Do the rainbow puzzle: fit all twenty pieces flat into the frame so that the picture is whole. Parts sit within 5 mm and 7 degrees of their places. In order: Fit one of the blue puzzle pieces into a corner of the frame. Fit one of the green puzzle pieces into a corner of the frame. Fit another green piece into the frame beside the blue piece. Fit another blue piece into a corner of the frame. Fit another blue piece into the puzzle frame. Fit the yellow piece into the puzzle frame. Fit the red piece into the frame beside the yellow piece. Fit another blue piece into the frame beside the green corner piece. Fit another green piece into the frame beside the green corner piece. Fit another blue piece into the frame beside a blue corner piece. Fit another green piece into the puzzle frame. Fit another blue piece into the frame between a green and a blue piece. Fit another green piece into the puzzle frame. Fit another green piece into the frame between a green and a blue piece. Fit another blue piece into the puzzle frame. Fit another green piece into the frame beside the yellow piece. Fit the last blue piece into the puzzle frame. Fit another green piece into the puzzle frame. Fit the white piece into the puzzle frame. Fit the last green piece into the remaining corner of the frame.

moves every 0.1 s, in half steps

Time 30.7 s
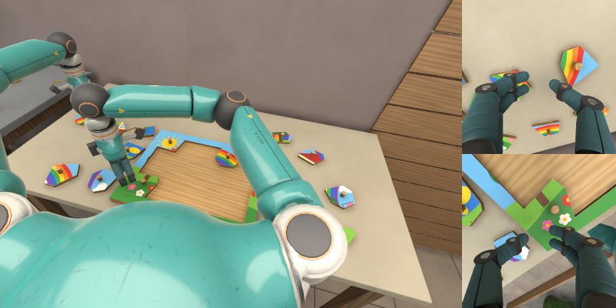C544 R430622350500600500559500419031t500475645i512523646m488524646e503574360 L379623421500600500429500570030t500525645i512477647m488477647e365565347

B502535487
B502533488
B502531489
R500500500 B502528490
B501524491
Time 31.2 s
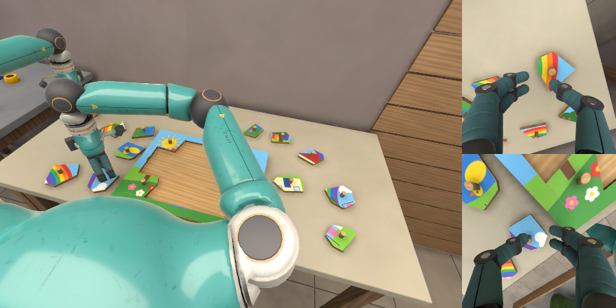C544 R417622353500600500555500417031t500475645i512523646m488524646e490574360 L368623426500600500432500573030t500525645i512477647m488477647e352565353

B501520493
B501516495
B501511496
B500506497
R502500500
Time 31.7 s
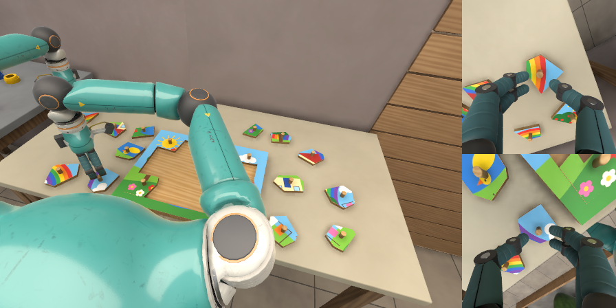C544 R411622355500600500554500416031t500475645i512523646m488524646e484574360 L364623429500600500433500575030t500525645i512477647m488477647e346565356

hold
hold
hold
R492512500t500502500i500498500m500498500
R488526503t500504500i500496500m500496500
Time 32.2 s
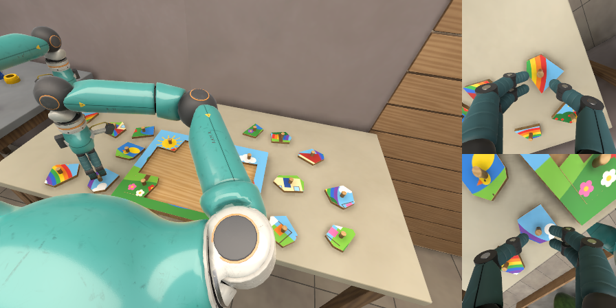C544 R410623355500600500554500416030t500476645i512523646m488523646e484575360 L364623429500600500433500575030t500525645i512477647m488477647e346565356

R488534503t500504500
R494536502t500504500i500496500m500496500
R498532500t500504500i500496500m500496500
R500524498t500504500i500496500m500496500
R500512498t500504500i500496500m500496500
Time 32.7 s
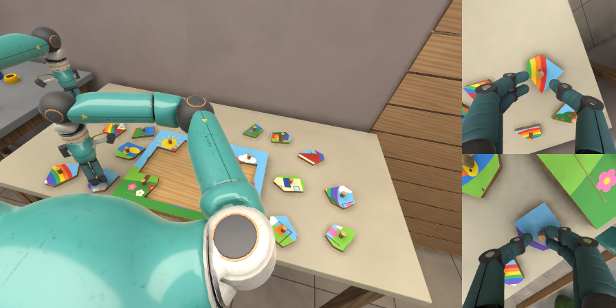C544 R409632355500600500554500416018t500482645i512517646m488518646e482579360 L364623429500600500433500575030t500525645i512477647m488477647e346565356

Rt500504500i500496500m500496500
Rt500504500i500496500m500496500
Rt500504500i500496500m500496500
Rt500504500i500496500m500496500
Rt500504500i500496500m500496500
Rt500504500i500496500m500496500
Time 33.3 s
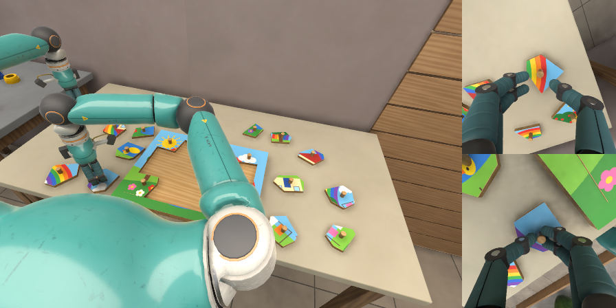C544 R409632355500600500554500416004t500489645i512510647m488511646e482580360 L364623429500600500433500575030t500525645i512477647m488477647e346565356

R500498500t500499500i500495500m500496500
R500488502i500495500m500495500
R500476502i500495500m500495500
R504466502500502500500t500503499i500499499m500499499
R510462501500508500500
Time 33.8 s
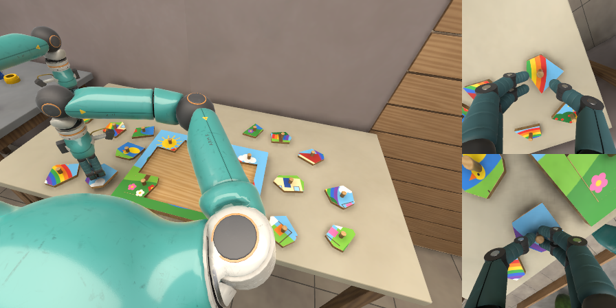C544 R409627356500600500553500415003t500487646i512507647m488507647e483577360 L364623429500600500433500575030t500525645i512477647m488477647e346565356

R526462506500518500500
R545466511500528500500
R567476516500542500500
R583486521500554500500
R596494524498562500500
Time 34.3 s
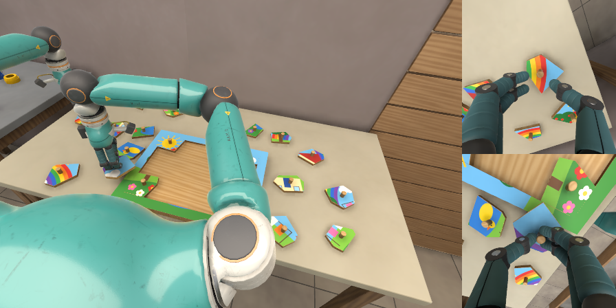C544 R426620359499600501518501402003t500489645i512508647m488509646e496573363 L364623429500600500433500575030t500525645i512477647m488477647e346565356

R604498526498568500500
R606500526500570498500
R606500526500570498500
R606500526500570500500
R606500526500570500500
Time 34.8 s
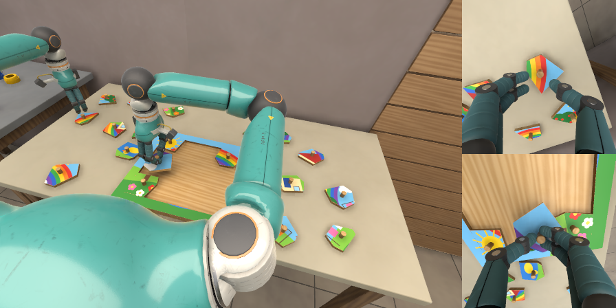C544 R455620366499600500454500411003t500489645i512508647m488509646e525574362 L364623429500600500433500575030t500525645i512477647m488477647e346565356

R606498526498570500500
R604498526498568498500
R596500524500564498500
R585504521500556498500
R567508516500544500500
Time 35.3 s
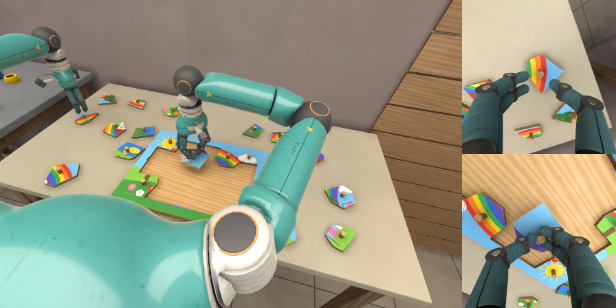C544 R481620372500600500413500451003t500489645i512508647m488509646e549573352 L364623429500600500433500575030t500525645i512477647m488477647e346565356

R547514511500532500500
R529520508500520498500
R514522503500510498500
R506514502
hold
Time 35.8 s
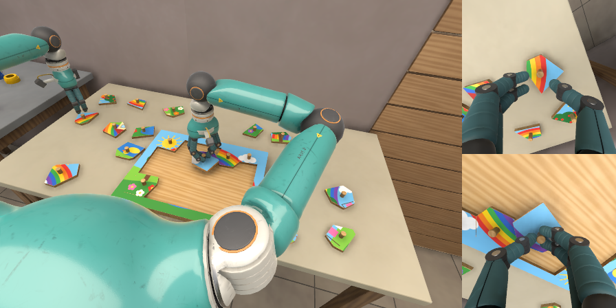C544 R487625373500600500407500463003t500489645i512508647m488509646e555575348 L364623429500600500433500575030t500525645i512477647m488477647e346565356

hold
R498500500
hold
hold
R500504500e502492498 L496512502t500496500i500505500m500505500
R502510498e502498498 L492526502
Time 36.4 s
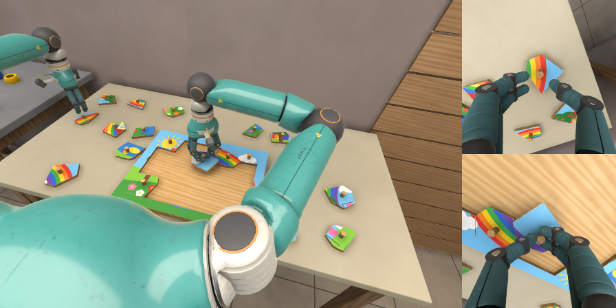C544 R486625373500600500407500463003t500489645i512508647m488509646e555575348 L364624429500600500433500575029t500524645i512478647m488478647e346565356

R502514498e506508498 L492534502t500496500i500505500m500505500
R500514500e502508500 L496536502t500496500i500505500m500505500
R500512500 L500532500t500496500i500505500m500505500
R500512500 L500524500t500496500i500505500m500505500
R500508500 L498512500t500496500i500505500m500505500
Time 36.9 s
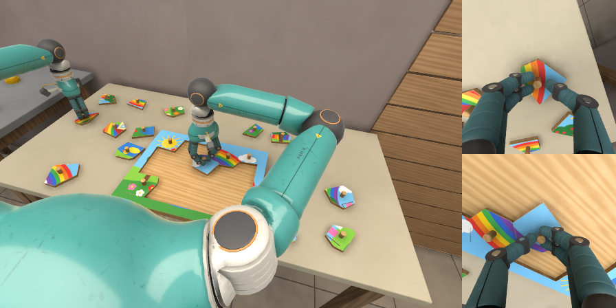C544 R487628373500600500407500463003t500489645i512508647m488509646e556576348 L363632429500600500433500575015t500517645i512485647m488485647e345568356

R500506500 L500504500t500496500i500505500m500505500
R500504500 Lt500496500i500505500m500505500
R500504500 Lt500496500i500505500m500505500
Lt500496500i500505500m500505500
Lt500501500i500503500m500503500
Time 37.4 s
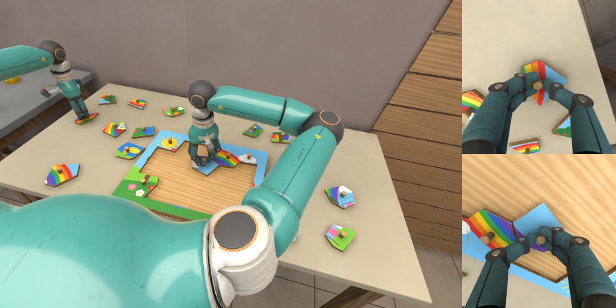C544 R487630373500600500407500463002t500489645i512508647m488508646e556577348 L363632429500600500433500575003t500512646i512492647m488492647e345568356

Lt500500499i500500499m500501499
Li500500499
Rt500501500 L500498500t500497499i500501499m500501499
Rt500498500i500503500m500503500 L500488500t500497500
R498500498t500492500i500510500m500510500 L500476500m500502500
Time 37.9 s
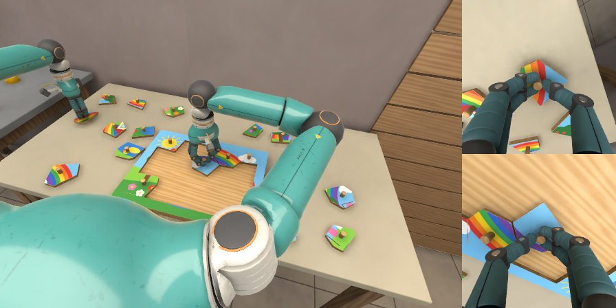C544 R487630373500600500407500463004t500488645i512509646m488510646e556577348 L363631429500600500433500575003t500512645i512492646m488492646e345568356

Rt500488500i500514500m500514500 L504466498500502500500
Rt500488500i500512500 L512460495500504500500
R500496500t500493500 L529462490500510500500
R500490502 L547466483500516500500
R502480502 L568476472500524500500
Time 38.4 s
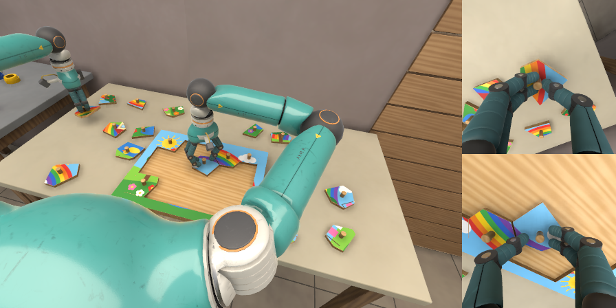C544 R486628373500600500407500463030t500476645i512523646m488522646e555576348 L370621426500600500441500581002t500512646i512492646m488492647e346564355

R506472502500498500500 L588486465500532498500
R522470503500494500500 L604494460500536498500
R541472508500490500500 L612498455500538500500
R565480514500484500500 L613500453498540500500e527486512
R585490517500480500500 L614500455498540500500
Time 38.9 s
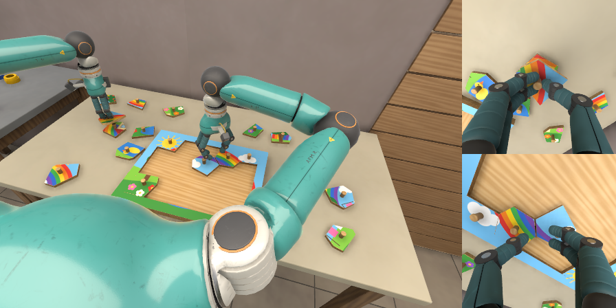C544 R497621375500600500411500454030t500475645i512523646m488523646e561573343 L399620414500600500472500596002t500512646i512492646m488492647e349561356

R601498518500478500500 L614500455500540500500
R609498521500474500500 L614498455500540498500
R611500521498474500500e548490437 L612498455500540498500
R611502521498474500500 L612500455500538498500e560492524
R609502521500472498500 L612500455498538500500e570488524
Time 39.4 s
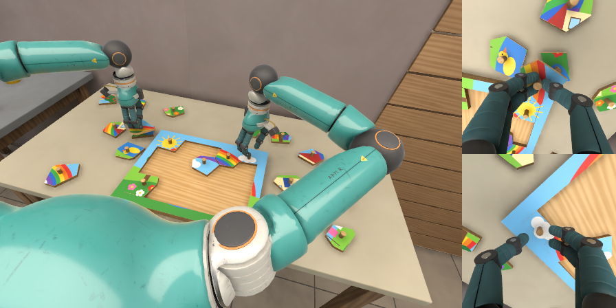C544 R527621380499600499424499435030t500475645i512523646m488523646e575572327 L429620402500600500509500600002t500512646i512492646m488492647e363559363

R609502521502472498500 L612500455498540500500
R611502521500474500500 L614500457500540498500
R611502521500474500500 L614500457500540498500
R609500521500472500500 L612498455500540498500
R609502521500472498500 L612500455500540500500
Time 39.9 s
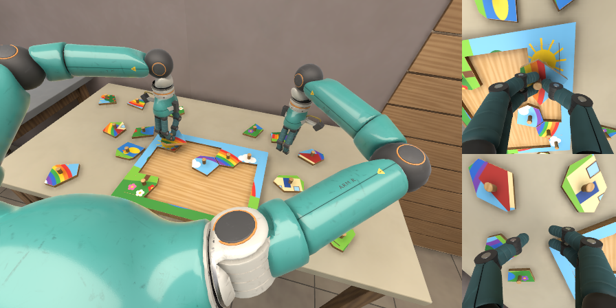C544 R557621386499600499443499418030t500475645i512523646m488523646e581572317 L460620389500600500545500589002t500512646i512492646m488492647e385559368

R603502520500474498500 L612500457500538500500
R593502518500478500500 L614500455500538498500
R577500515502482500500 L612500455500540498500
R559500512502484498500 L612498455500540498500e605500478
R539502508500490498500 L614498455500540498500e608504469
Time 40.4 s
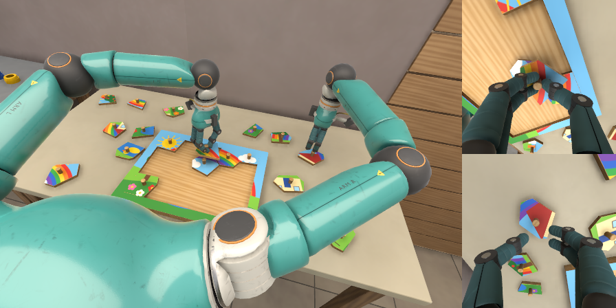C544 R579622389500600500458500409030t500475645i512523646m488523646e581573316 L491620377500600499575501567002t500512646i512492646m488492647e413560366

R522504505500494500500 L612500457502538500500
R512502503 L604502460502536500500
L590504465500532498500
L570508472500526498500
R498500500 L551514481500518498500
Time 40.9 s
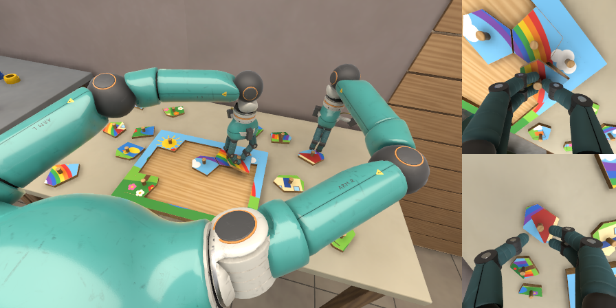C544 R581622390499600500460500408030t500475645i512523646m488523646e581573317 L515622367499600499591501542002t500512646i512492646m488492647e440565354

L531520488502510498500
L516522495502504500500
L506514498500502500500
hold
hold
hold
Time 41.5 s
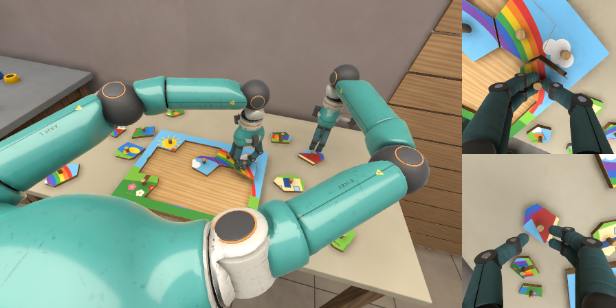C544 R581622390500600500460500408030t500475645i512523646m488523646e581573316 L518625366500600500592500538002t500512646i512492646m488492647e444567351

R500512500t500505500i500495500m500496500 L498506500
R502526500 L498512500500502500500
R502534500t500505500 L500516500
R500536500t500505500i500495500m500496500 L500516500
R500532500t500505500i500495500m500496500 L500514500
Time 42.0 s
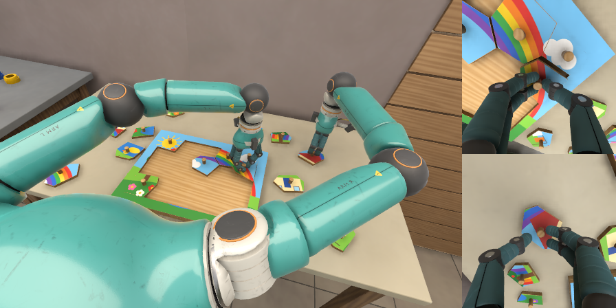C544 R581627390500600500460500408021t500481645i512518646m488519646e581575316 L518628366500600500593500538002t500512646i512492646m488492647e444569352

R500524500t500505500i500495500m500496500 L500510500
R500512500t500505500i500495500m500496500 L502506502
Rt500505500i500495500m500496500 L502504504
Rt500505500i500495500m500496500 L502502506
R500500500t500505500i500495500m500496500 L502502506
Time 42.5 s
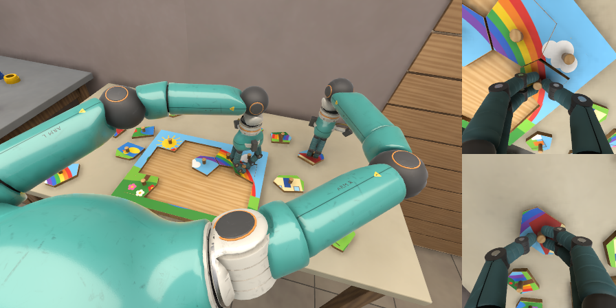C544 R581632390500600500460500408006t500489645i512511647m488513646e582576316 L518630366500600500593500538002t500512646i512492646m488492647e444570352

Rt500499500i500501500m500496500 L502502504
Rt500501499i500499499m500499500 L500504502
hold
Rm500501500
Rt500502500
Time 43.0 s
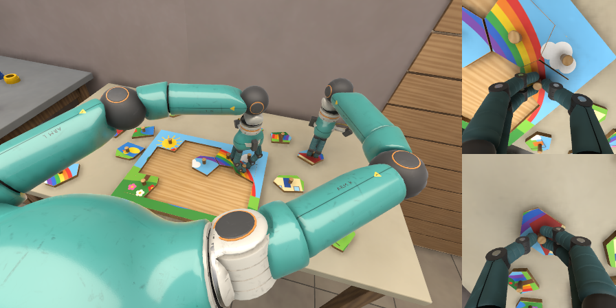C544 R581632390500600500460500408004t500489645i512510646m488512647e582576316 L518630367500600500593500538002t500512645i512492646m488493647e445570351

hold
hold
Ri500498500 L500504502t500502500i500498500m500497500
Rm500499499 Lt500508500i500490500m500490500
L498504502t500512500i500486500m500485500
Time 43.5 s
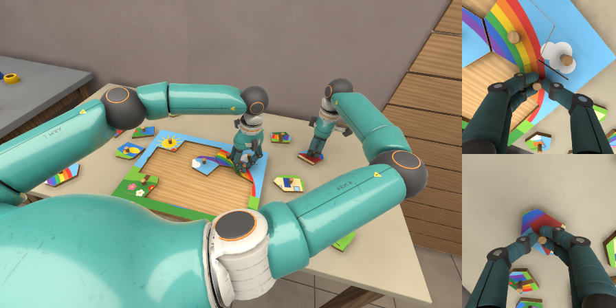C544 R581632390500600500460500408003t500490646i512509647m488512647e582576316 L518630367500600500593500538005t500513645i512490646m488490647e445570351

R500498500 Lt500512500i500486500m500485500
R500488500 L500498500t500510500i500488500m500487500
R500476500 L500492500t500508500i500491500m500491500
R496466498 L498480500t500503500i500497500m500497500
R488460497500498498500 L494472502t500499500i500501500m500501500
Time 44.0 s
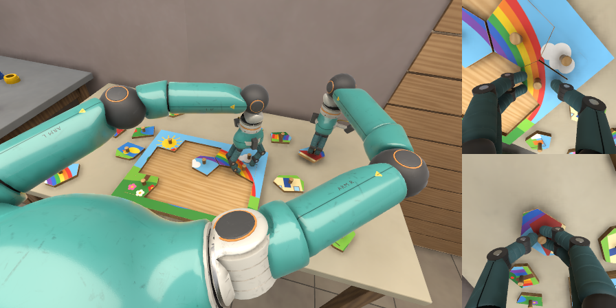C544 R581627390500600500460500408003t500490646i512509647m488512646e581575316 L518628367500600500593500538036t500527645i512474646m488474646e444569351

R471460492500494498500 L479470509i500503500m500503500
R455466485500490500500 L459472520
R432476476500488500500 L436480532500498500500
R414488469500484500500 L416490541
R400494464498482502500e501488490 L401496548500496500500
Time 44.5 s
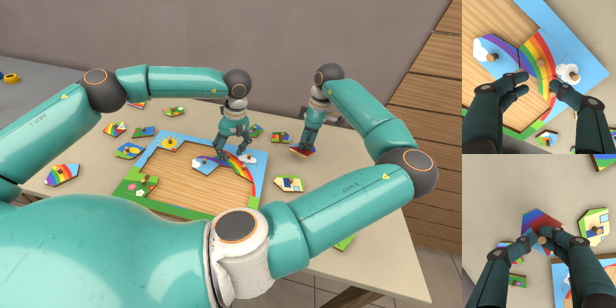C544 R566620385501600501469501405003t500490646i512509647m488512646e582572313 L505622374500600500592500538031t500525645i512477646m488477646e431564360

R392498462498480502500e498490500 L393500553500496500500
R390500463500480500500e495496510 L391502553498496500500
R389500461500480500500e493500516 L391502553
R389500461500480502500e488500527 L391502553500496502500
R390498463498478502500 L391500553
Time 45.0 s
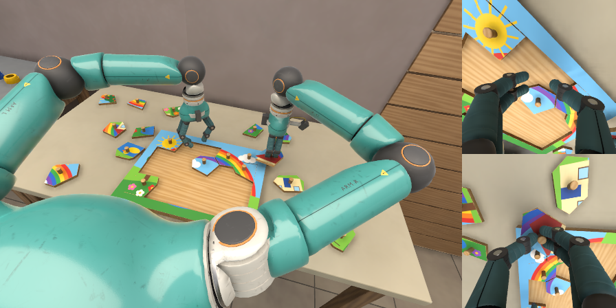C544 R536620375501600501487501401003t500490646i512509647m488512646e581570316 L476622388500600500591500542031t500525645i512477646m488477646e402564369

R390500463498478502500 L393500553500498502500
R392502462500480500500 L391502555500496500500e414496499
R400502464500482500500 L393502555500496500500
R410502467500484502500 L393500553500496500500
R430508476498486502500 L399500548
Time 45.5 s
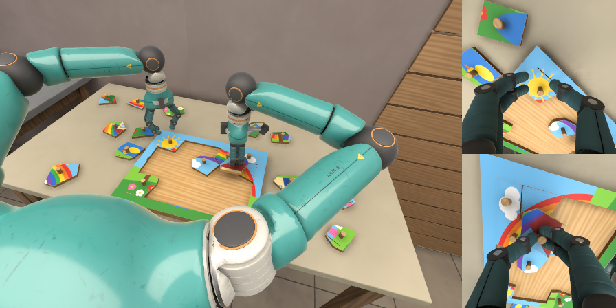C544 R508620365501600500505500400003t500490646i512509647m488512646e572572331 L446622403501600500589500545031t500525645i512477646m488477646e379564369

R449514483498490502500 L407500546500498502500
R469520490 L424502539500498502500
R486522495500498500500 L444502529
R496516498500498500500 L463502518500498500500
L477504509
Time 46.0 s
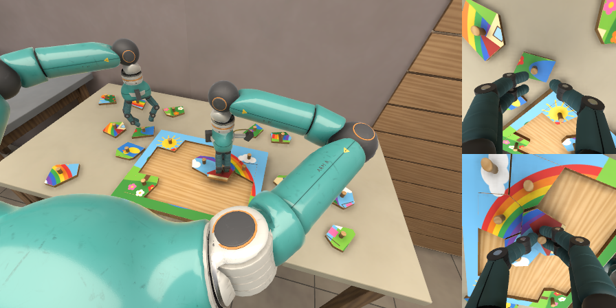C544 R500624363500600500510500401003t500490646i512509647m488512646e568575336 L429623412500600500589500546031t500525645i512477646m488477646e368566367

R500500500 L490502505
L498500502
hold
L500500500
L500502500t500497500i500503500m500504500
R502504502500506500500 L500512500t500496500i500504500
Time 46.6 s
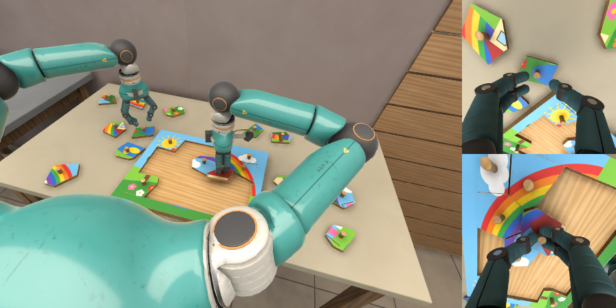C544 R500625363500600500510500401003t500490646i512509647m488512646e568575336 L426623413500600500589500546028t500524645i512478646m488478646e367566367

R502510502500510500500 L500526500m500504500
R502514502 L500534500t500496500i500504500m500504500
R500514500 L500536500i500504500m500504500
R500512500 L500530500t500496500m500504500
R500510500 L500522500t500496500i500504500m500504500
